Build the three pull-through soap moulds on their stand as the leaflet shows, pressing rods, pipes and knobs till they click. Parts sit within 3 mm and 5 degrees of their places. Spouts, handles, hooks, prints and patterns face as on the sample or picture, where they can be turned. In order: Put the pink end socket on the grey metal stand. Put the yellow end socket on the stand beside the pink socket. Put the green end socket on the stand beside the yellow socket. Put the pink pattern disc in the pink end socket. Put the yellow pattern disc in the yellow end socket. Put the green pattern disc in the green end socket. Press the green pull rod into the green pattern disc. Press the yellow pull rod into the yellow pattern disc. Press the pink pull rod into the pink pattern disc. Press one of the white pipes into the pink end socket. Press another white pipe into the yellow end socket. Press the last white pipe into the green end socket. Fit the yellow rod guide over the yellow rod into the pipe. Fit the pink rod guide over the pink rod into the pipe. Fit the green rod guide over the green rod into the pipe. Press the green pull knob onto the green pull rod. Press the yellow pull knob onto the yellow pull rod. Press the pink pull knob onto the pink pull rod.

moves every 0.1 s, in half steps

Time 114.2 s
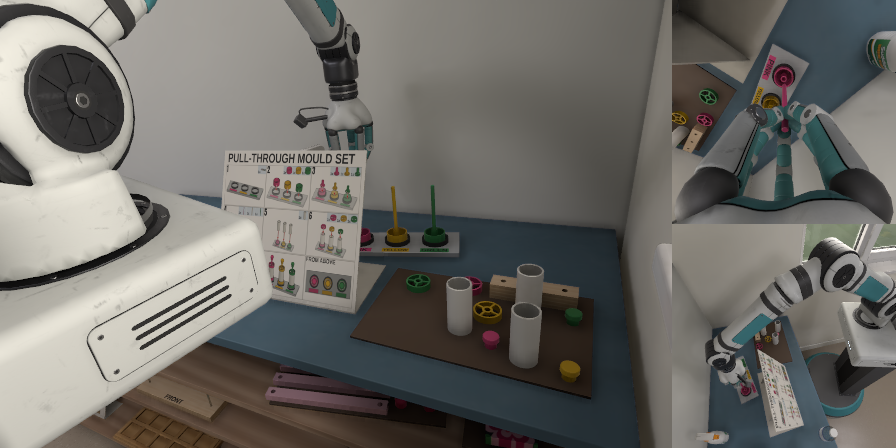C526 R501578478500600500568500573003t500492646i509497647m506509646r494508647l492498648e471462396

hold
hold
R499518494503500496500
R499540494
R499548496
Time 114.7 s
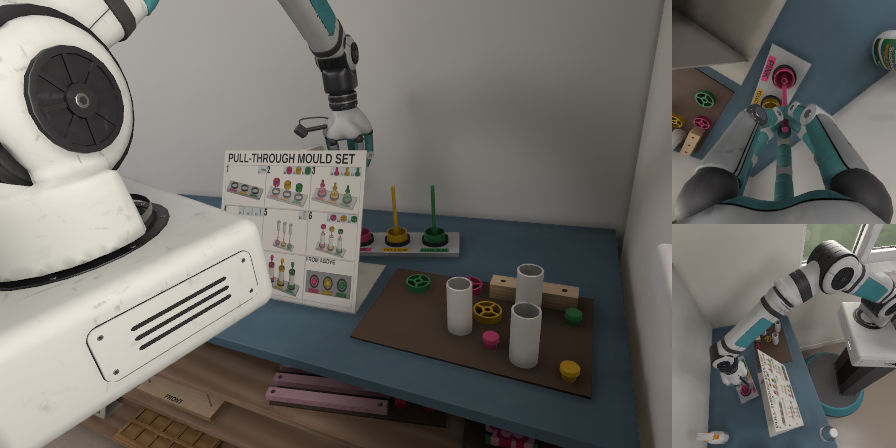C526 R501584478501600501568499573003t500492646i509497647m506508646r494508646l492498648e471464397

R500542498500500498500
R501528496
R501516496
R501506496
hold
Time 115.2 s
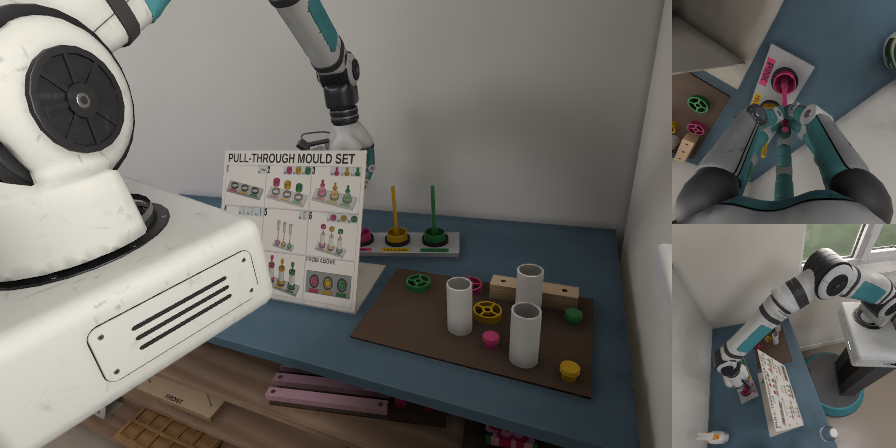C526 R501590478502600501568498573003t500492646i509497647m506508646r494508646l492498648e472467399

hold
R498508498
R498520498
R500524498
R501522496
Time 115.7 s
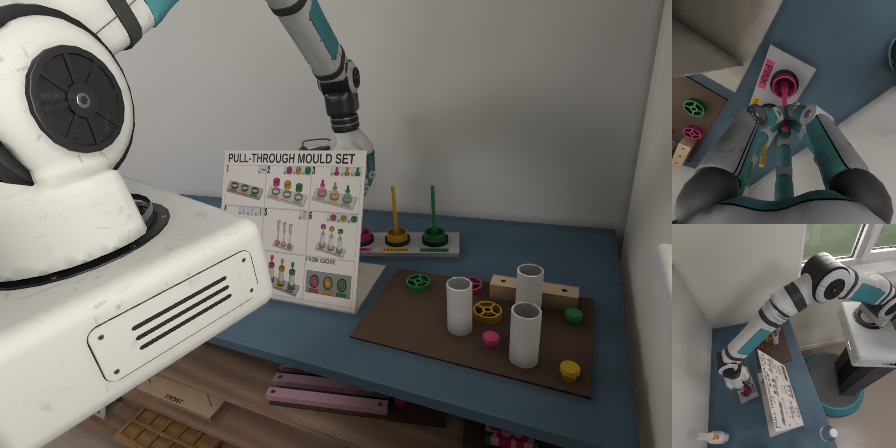C526 R501594478502600501568498573003t500492646i509497647m506508646r494508646l492498648e472470400

R499522494
R497530492
R497534492t500513492i481506487r511484488l520506486
R499534492
hold
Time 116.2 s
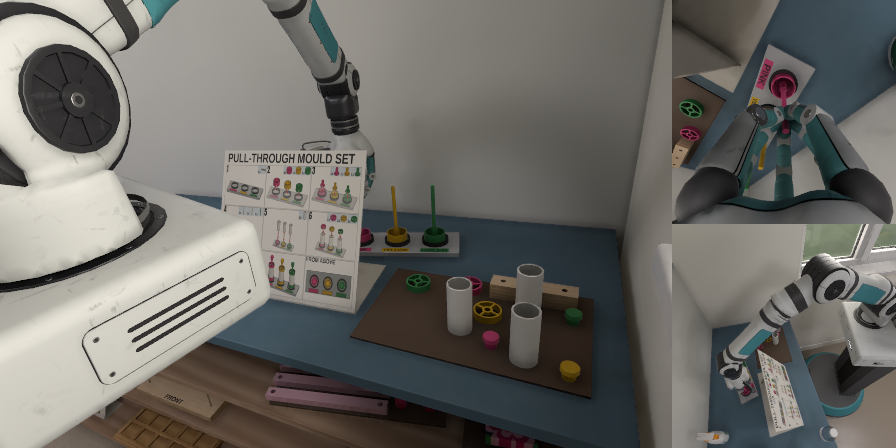C526 R501595478503600502568497573002t500493646i508497646m506508646r494508646l492498647e472471401

R497530492
R499514492
R501498494
R501496496
hold
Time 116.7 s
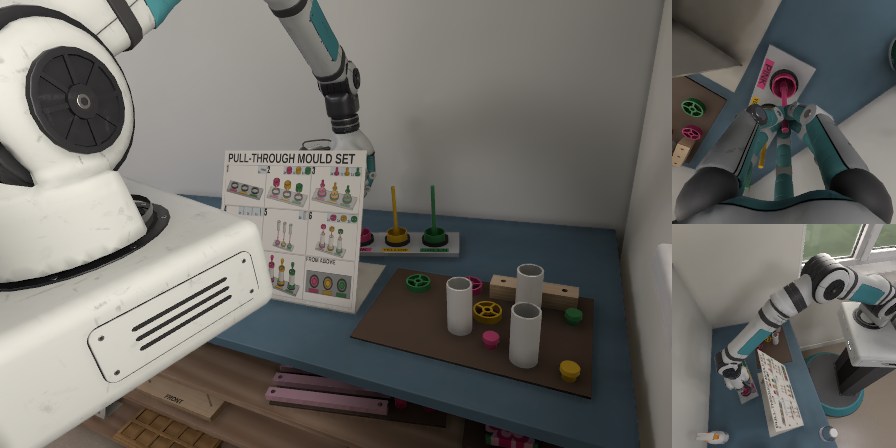C526 R501594478502600501568498573003t500492646i508497647m506509646r494508646l492498647e472470400

hold
Rt500510494i486505491m491488492r509488491l516504490
Rt500503498i495502497m497496497r503496497l506502497
Rt500499500i501500500m500500499r499500500l499500500
R500498498m500501500
Rt500499500r499500500
Ri500500499m500500499r500501499l500500499
Rt500497499i502499499m502502499r499502499l498499499
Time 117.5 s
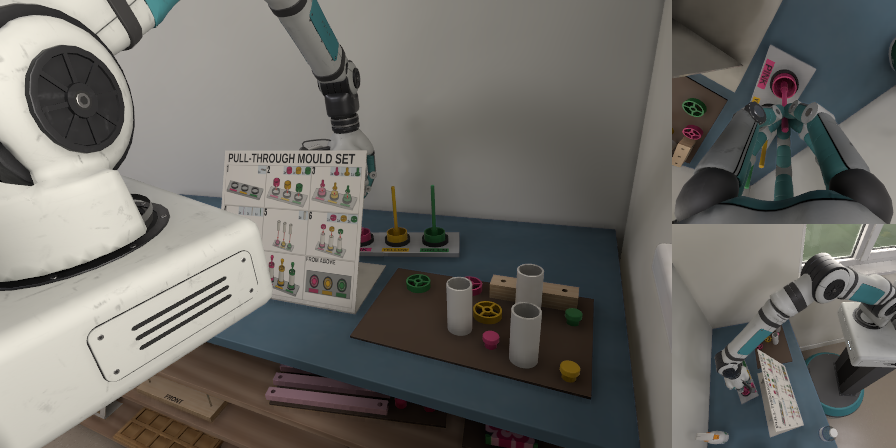C526 R501594478502600501568498573007t500490647i511497647m507510646r493510647l490497648e472470400

Rt500493499i507498499m504506499r496505499l492497498
Rt500489500i510497500m507509500r495507500l490497499
Rt500489501i511497501m507509501r493509501l489496500
Rt500489501i511497501m507509501r493509501l489496501
Rt500489500i511497500m507509500r493510500l489496500
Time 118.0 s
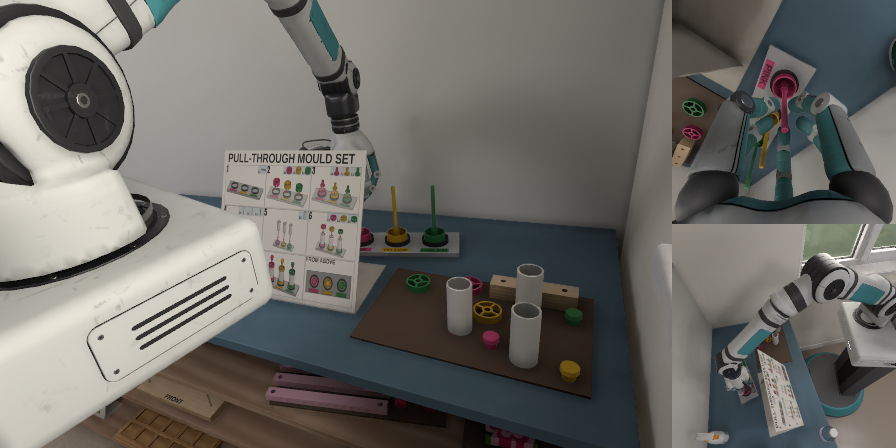C526 R501594478502600501568498573033t500476647i522493647m515520646r486519647l478493646e472470400

Rt500489500i510496500m506509500r494509500l490496500
Rt500493500r496506500
Rm502502501
Rm500500501
R501494496i501500500l499500500
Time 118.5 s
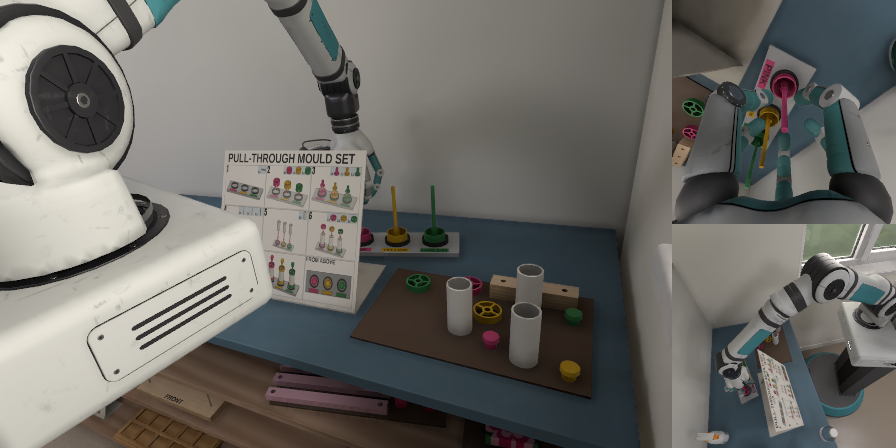C526 R501594478502600501568498573053t500466647i532489647m521528647r480528647l468489646e472470400

R501480496m499499500
R501462496
R508440497
R521424493
R547428483500498500500
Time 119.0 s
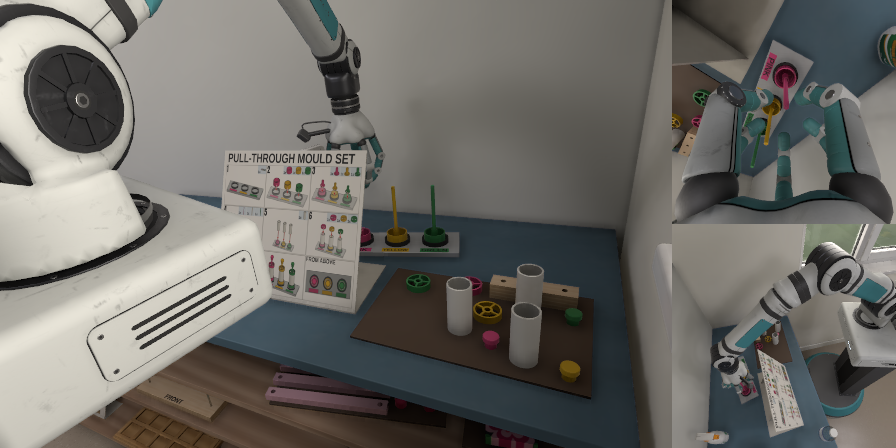C526 R503582477502600501568498573052t500466647i532489647m520528647r480528647l468489646e472463396

R569438470500496500500
R577444455500496502500
R573446442500494502500
R563452428500494500500
R554460419500494500500
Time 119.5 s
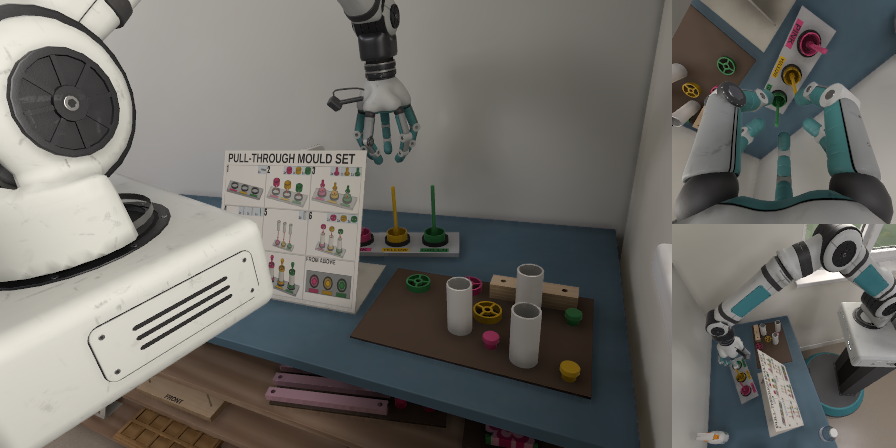C526 R522568464501600501564498576052t500466647i532489647m520528647r480528647l468489646e479454386

R547482410498494500500
R544504405498492500500
R536516402498492500500
R531520401500492500500
R524532402500494500500
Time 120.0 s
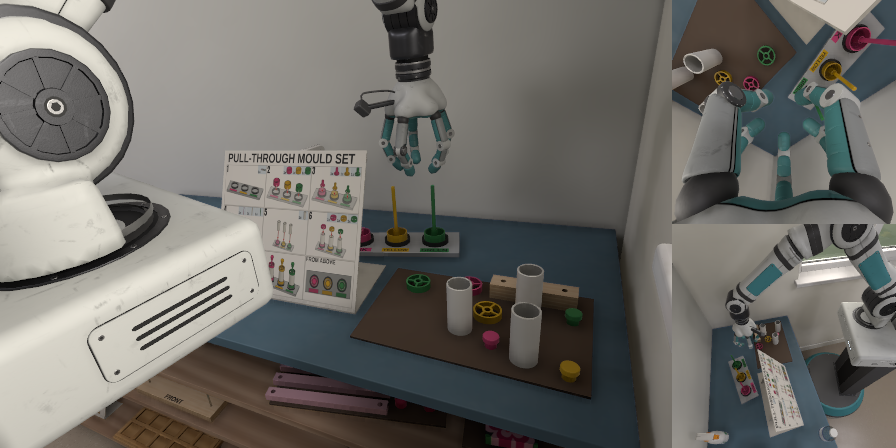C526 R533568439501600501559499581052t500466647i532489647m520528647r480528647l468489646e482445373

R520544406498494502500
R516550407498494502500
R511552409500494500500
R510552406500494500500
R509550408500494500500
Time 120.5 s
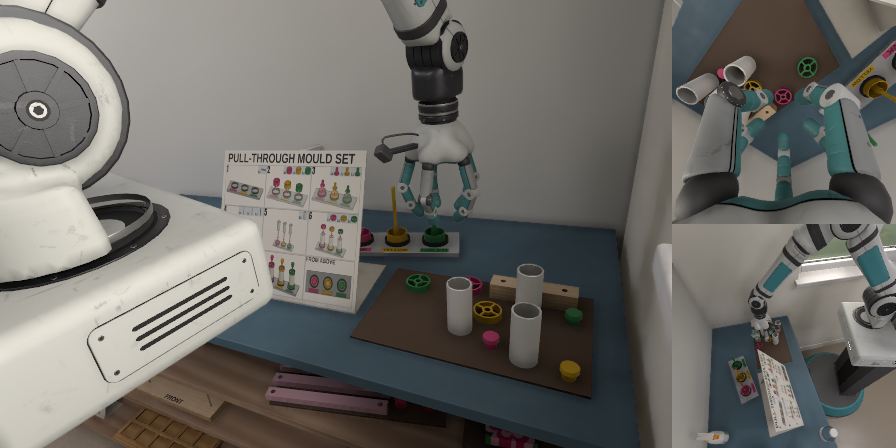C526 R537582414500600501554500584052t500466647i532489647m520528647r480528647l468489646e488443366

R507548412
R504544420498496500500
R503532440
R502520460
R499512476
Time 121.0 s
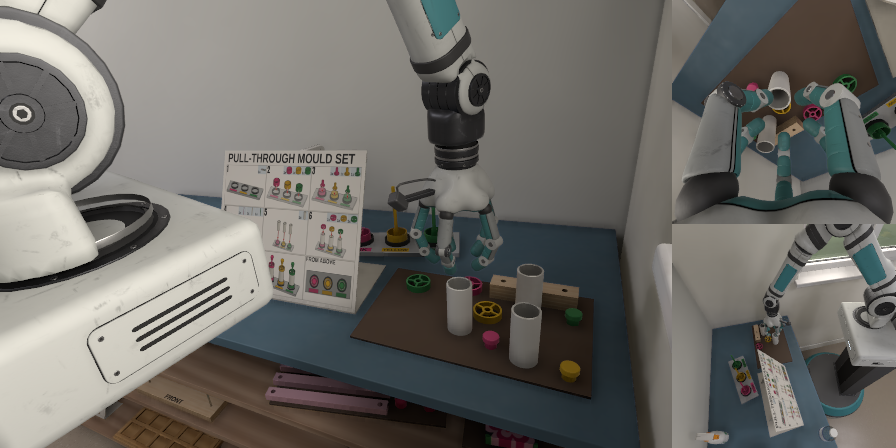C526 R538593396500600500551500586052t500466647i532489647m520528647r480528647l468489646e494445362

R500506486
hold
hold
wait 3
R498500500
hold
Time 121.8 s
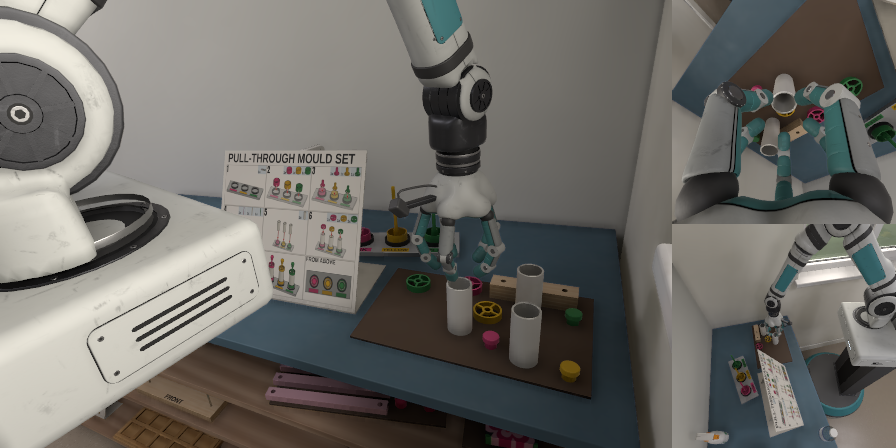C526 R538594394500600500551500586052t500466647i532489647m520528647r480528647l468489646e494445362

hold
hold
R500522498
R500544498
R500550498
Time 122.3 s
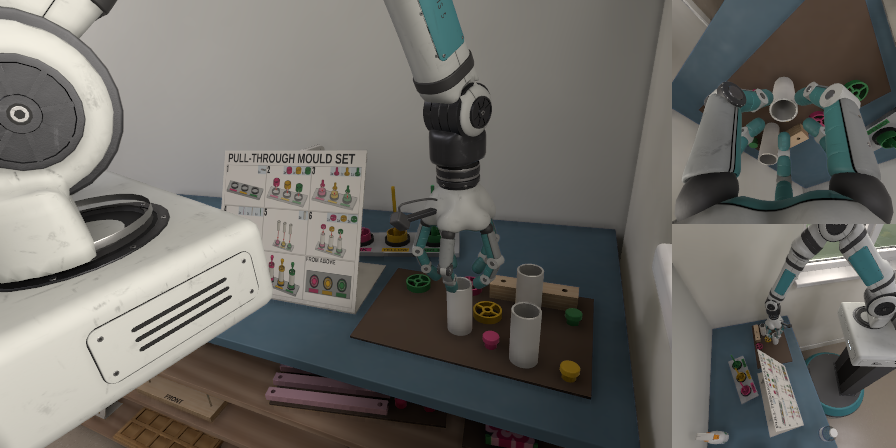C526 R538600394500600500551500586052t500466647i532489647m520528647r480528647l468489646e497448364

R498540498
R498526498
R500514498
R500506498
hold
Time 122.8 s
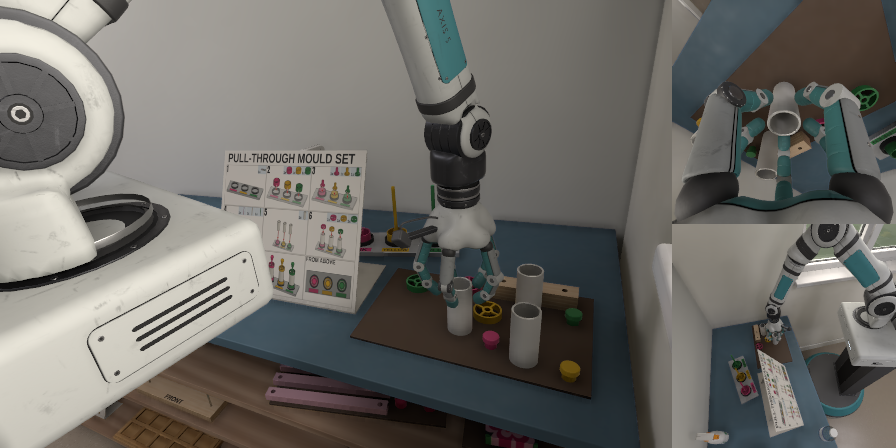C526 R538606394500600500552500586052t500466647i532489647m520528647r480528647l468489646e500453366

hold
Rt500502500i498501500m499498500r501499500l501501500
Rt500505500i495502500m497495500r503496500l505502500
Rt500509500i492503500m495493500r505493500l508503500
Rt500505500i495502500m496495500
Rt500505500i494502500m496495500l505501500
Rt500501499i498500499m499498499r501499499l501500499
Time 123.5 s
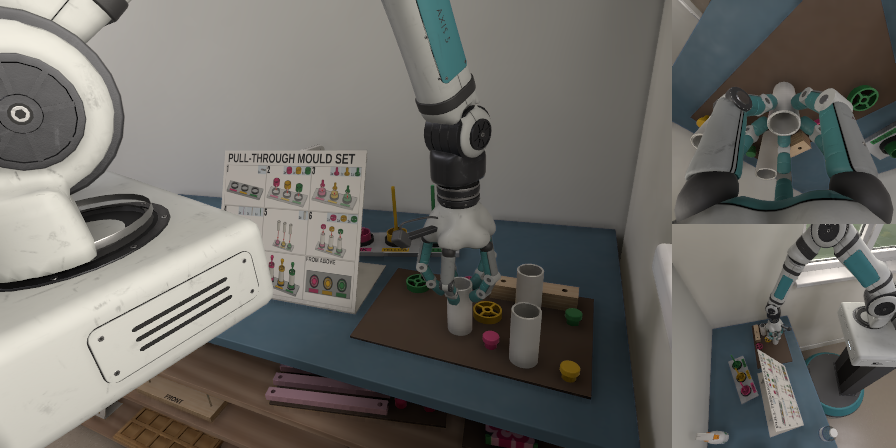C526 R538606394500600500552500586037t500473647i526492647m516522647r484522647l475492647e500453366

Rt500506497i492502496m495493496r504494496l507502496
Rt500510495i486504493m491488492r509488493l514505493
R498496498t500513494i483506491m489485491r510486492l517506492
R498478500
R501460506
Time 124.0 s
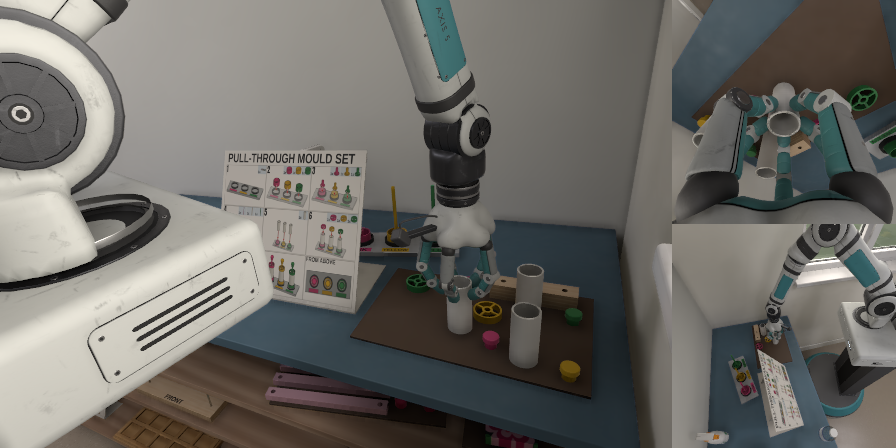C526 R538604394500600500552500586034t500475646i524492646m515520646r485520645l476493646e499452365

R504444531
R506438559500502500500
R506438582500506500500
R503442593500506500500
R496444596500506500500
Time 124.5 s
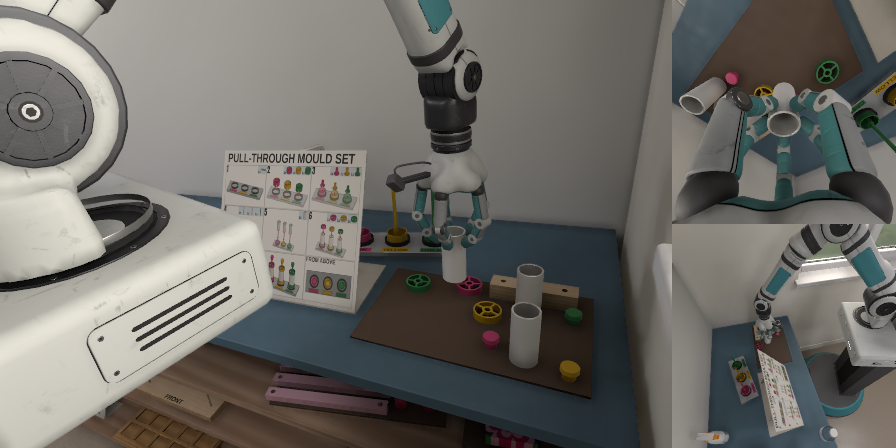C526 R539589412500600500554500584034t500475646i524492646m515520646r485520645l476493646e492447368

R492446596502508500500
R486446595502510500500
R480444594500510500500
R471444591500510500500
R465444588502510500500
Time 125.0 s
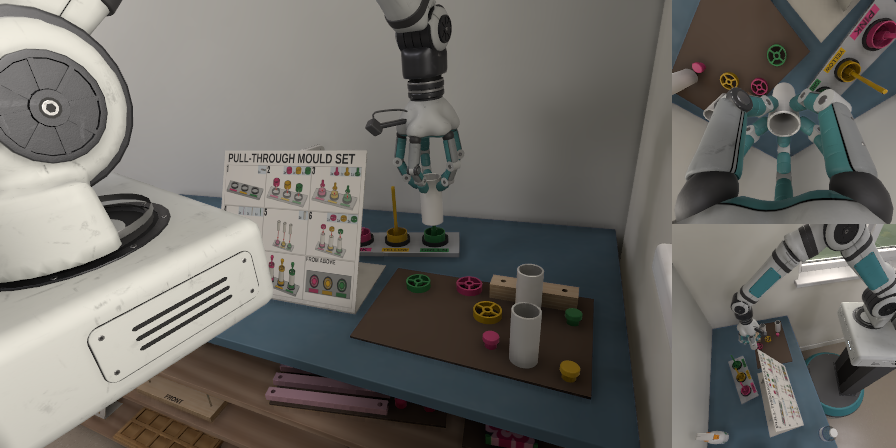C526 R535574438500600499561500579034t500475646i524492646m515520646r485520645l476493646e485448375

R459444585502510500500
R451448584502510500500
R442458582502510500500
R434468581500510502500
R426474576500508502500
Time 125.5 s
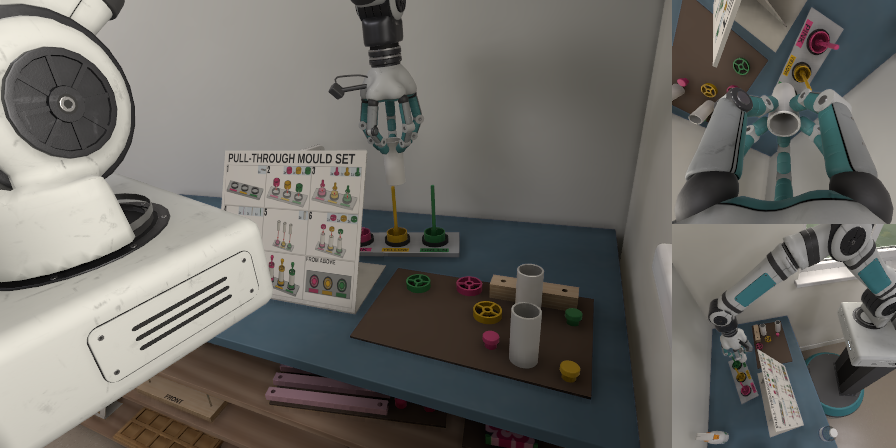C526 R520562462500600500569500573034t500475646i524492646m515520646r485520645l476493646e477450383

R423478572502508500500
R424492562502506500500
R430512550500504500500
R453526530500504500500
R478532513
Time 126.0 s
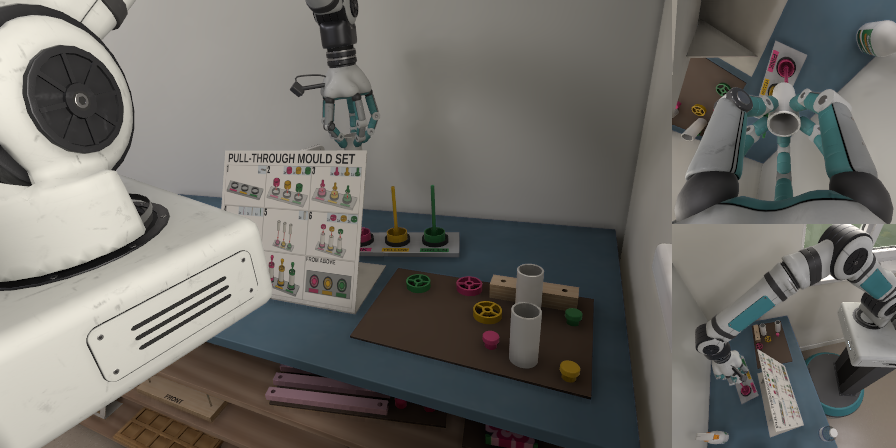C526 R502563478501600499573500569034t500475646i524492646m515520646r485520645l476493646e470456391

R494524501
R498514498
R500504498
hold
R501498496502500500500
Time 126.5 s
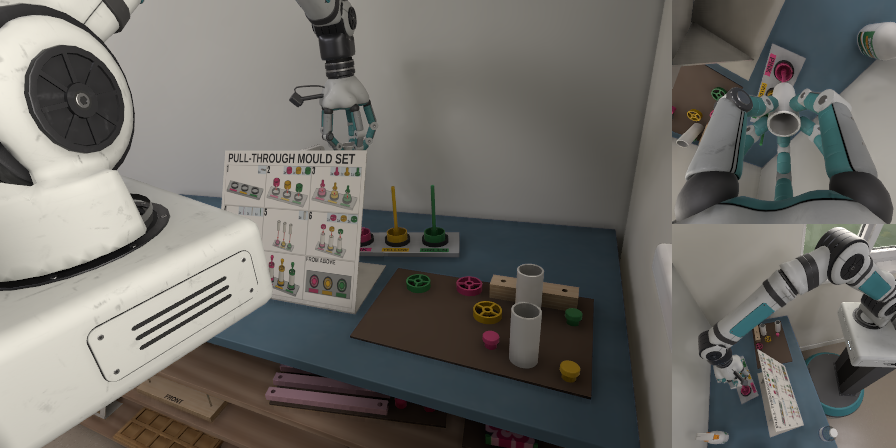C526 R501567479500600500573500569034t500475646i524492646m515520646r485520645l476493646e470458393

hold
hold
R500496498
hold
R500510498i485507492m490485491r510488493
R500532498
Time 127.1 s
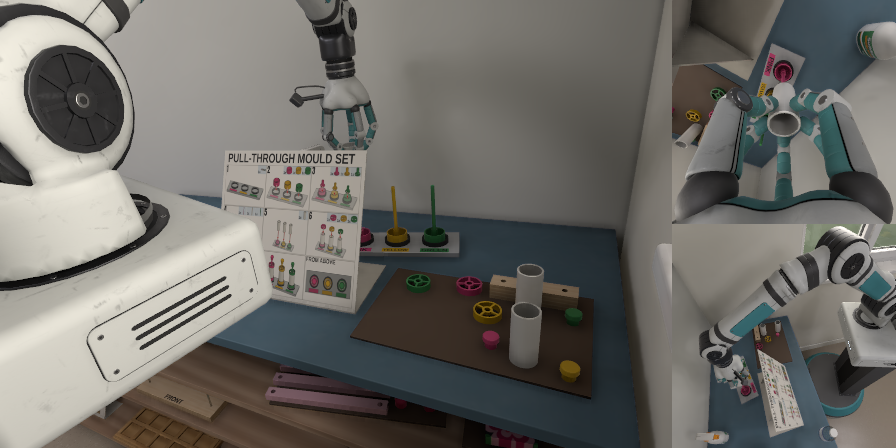C526 R501568478500600500573500568034t500475646i524492646m515520646r485520645l476493646e470458393

R500556498500500502500
R500572498
R501582496500500500500
R501584496
R498574498
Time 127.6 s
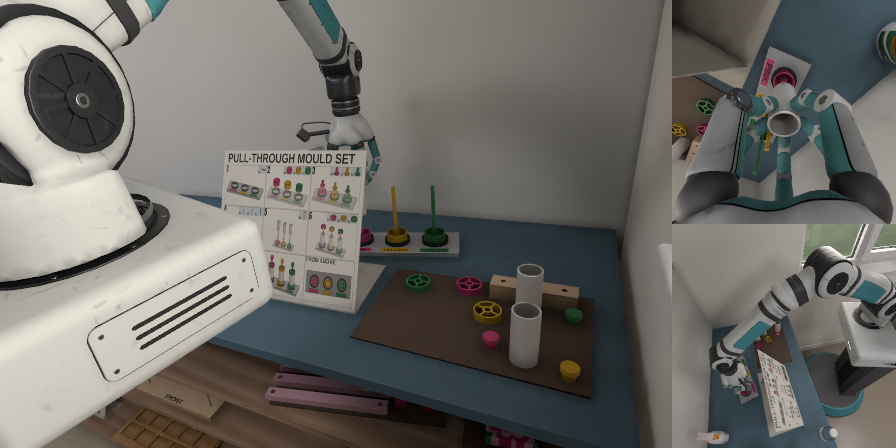C526 R501588478499600500573501569034t500476646i524493646m515520646r485520645l476493646e473468399

R498558498
R501540496
R501524496
R500512498
hold
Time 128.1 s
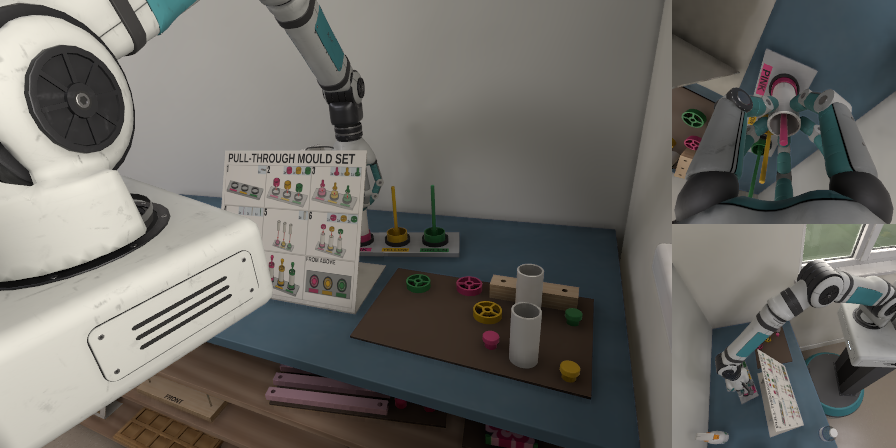C526 R501599478499600500573501569034t500476646i524493646m515520646r485520645l476493646e474474402

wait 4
R501496496
hold
hold
hold
R500506498
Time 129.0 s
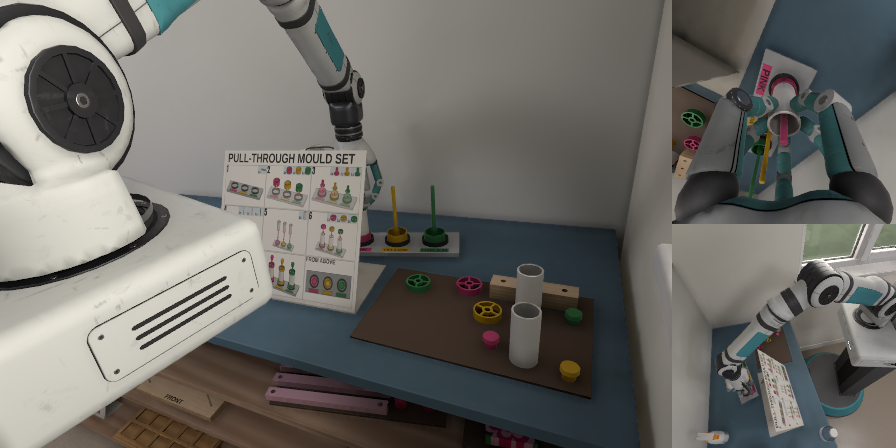C526 R501599478500600500573500569034t500476646i524493646m515520646r485520645l476493646e474474402

R500516498
R499522496
R499522494
R499522494
R499530494
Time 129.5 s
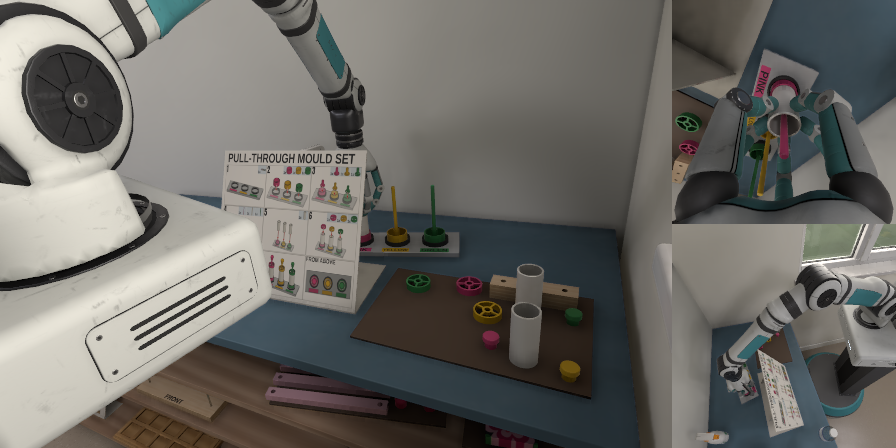C526 R501603478500600501573500569033t500476645i523493645m515520646r485520645l476493645e474477403

R497532492i484505492r510487492
R497532492
hold
R499528492
R499512494
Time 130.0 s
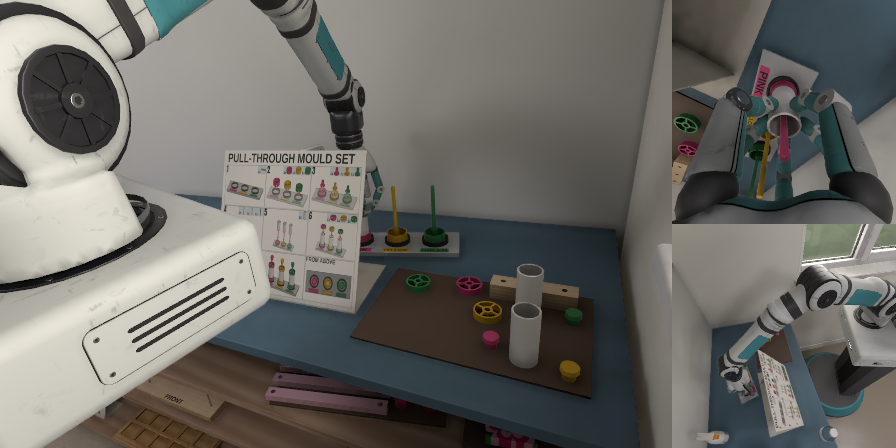C526 R501603478500600501573499568033t500476645i523493645m515520645r485520645l477493645e474477403

R501496496
R501494496
hold
hold
R499494496500496500500
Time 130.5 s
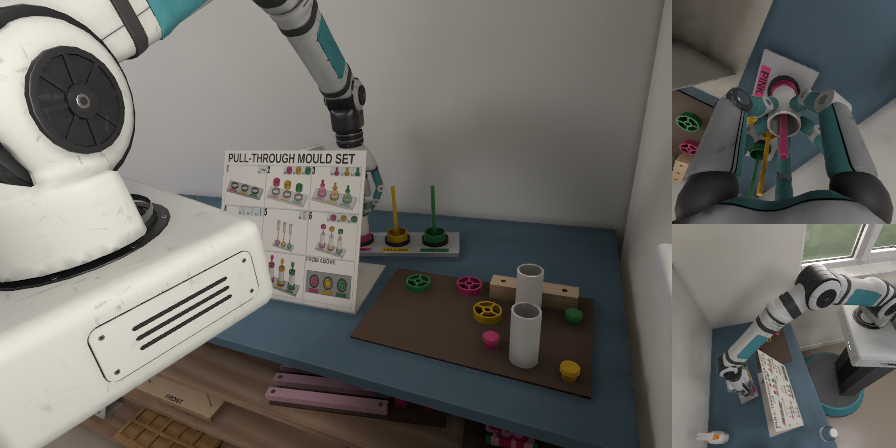C526 R501603478499600500573500569034t500476646i523492645m515520646r485520645l476493646e474476403

R498494498500494500500
R500496498500492500500
R500498498500490500500
hold
hold
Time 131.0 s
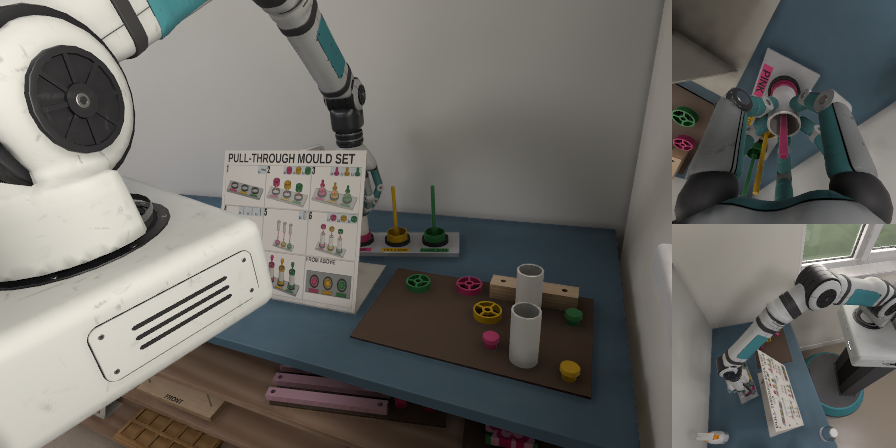C526 R501602478499600499568501573034t500475646i523492645m515520646r485520645l476493646e474476403

Rt500509496i488504494m492489494r507490495l512503494
Rt500503498i496501498m497496498r502496498l504501498
Rt500499500i501500500m501500500r500501500l499500500
hold
Rm500501500r500501500
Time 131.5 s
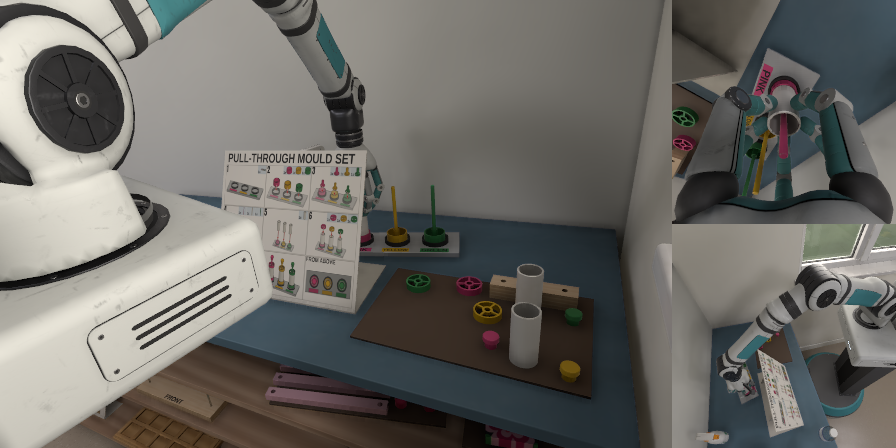C526 R501602478499600499568501573037t500474646i525492646m516521646r484522646l475492646e474476403

Rt500499500i501500500m500501500l499500500
Rt500497500i502499500m501502500r498502500l497499500
R500494498t500493500i506498500m504505500r496505500l494498500
R501478496i506498500
R501458496
R500430498r499502501l498499501
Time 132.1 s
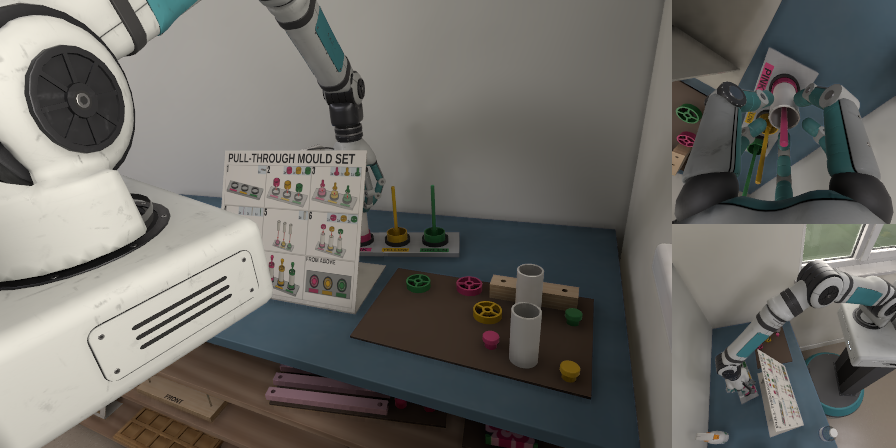C526 R501598478500600500568501573050t500467646i531490646m519527646r481527646l469490646e473473402

R504410499
R522410491500498500500
R545424482
R567440467500498500500
R580450453500496500500
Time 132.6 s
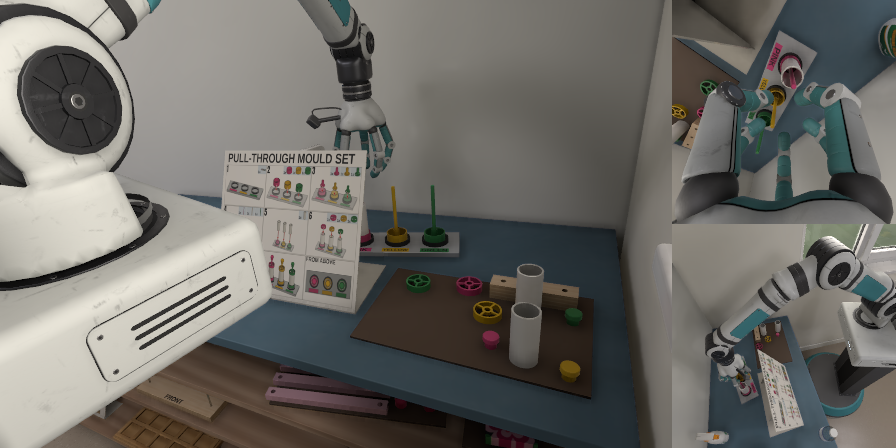C526 R510577475500600500567500574051t500466646i532490646m520527646r480528647l468490647e475462394

R580456439500496500500
R575460430500496500500
R566478421500496500500
R561498416500494500500
R555514411500494500500
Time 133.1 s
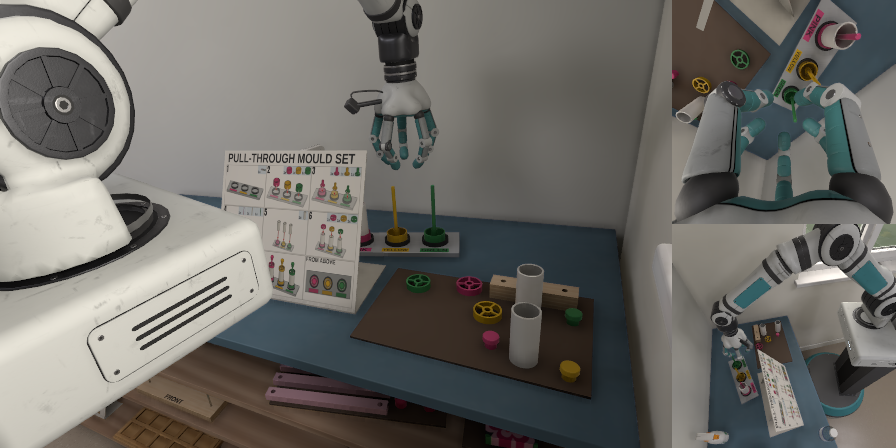C526 R529570456499600500564500577051t500466646i532490646m520527646r480528647l468490647e483453383

R550524406498494498500
R546526404498494498500
R542526403500494500500
R539526401500494500500
R535528398500494500500
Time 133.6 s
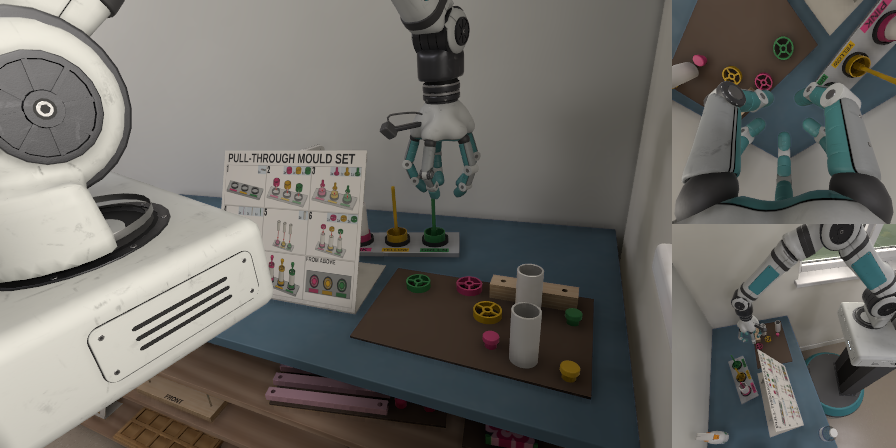C526 R542578430500600500559500581051t500466646i532490646m520527646r480528647l468490647e489449372

R533528400500494500500
R531528399500494500500
R529528397498494500500
R527526397498494498500
R525526397
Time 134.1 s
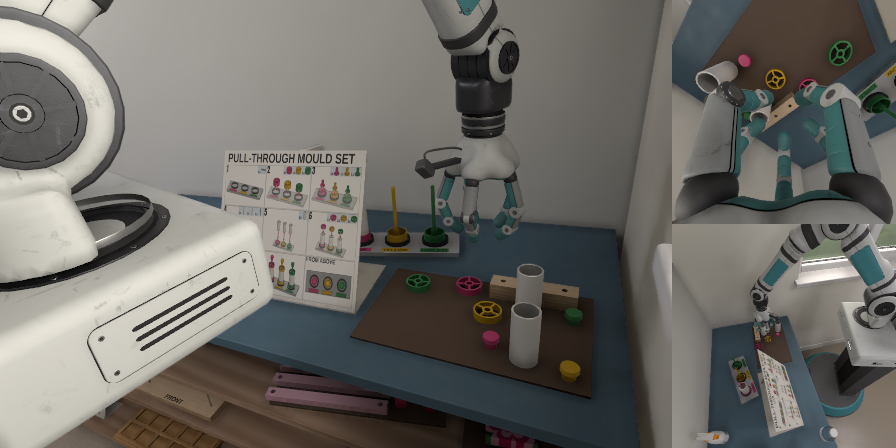C526 R550586402500600500554500584051t500466646i532490646m520527646r480528647l468490647e496447362

R523526396500496500500
R523526400500496500500
R519524408498496500500
R512518431
R507512454
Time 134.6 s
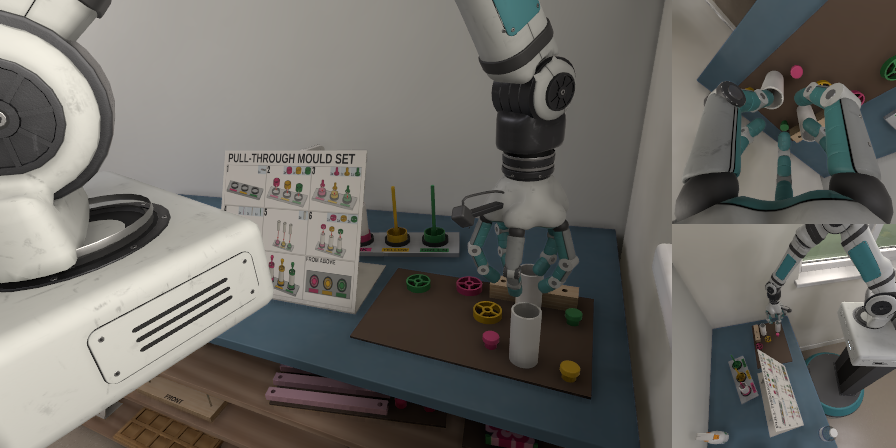C526 R556593378500600500551500586051t500466646i532490646m520527646r480528647l468490647e502447352

R504506472
R502502484500498500500
R499500492
hold
hold
